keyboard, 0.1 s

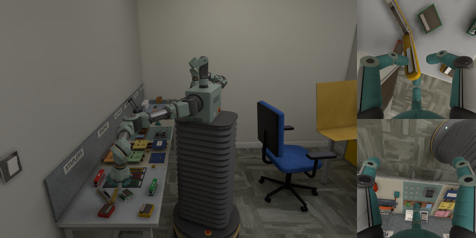R 139 486 2002, 0 100 0, -42 0 -91, 142, tips 0 -82 147, 71 41 147, -71 41 147. L -311 669 931, -20 96 21, 72 0 69, 37, tips 0 29 135, 22 -13 133, -22 -13 133. Base. Camera 799, -1 33 94, 100 3 0

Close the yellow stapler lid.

L> a11 r5 w12 k6 l5 x18 thumb 0 -3 -2
